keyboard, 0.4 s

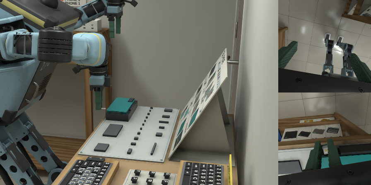R -141 507 1491, 1 100 0, 5 0 100, 14. L -103 300 1893, 0 100 0, -17 0 -98, 110. Base. Camera 1405, 0 29 96, 100 -1 0

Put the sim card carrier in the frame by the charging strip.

R> d3 f1 s1 x14
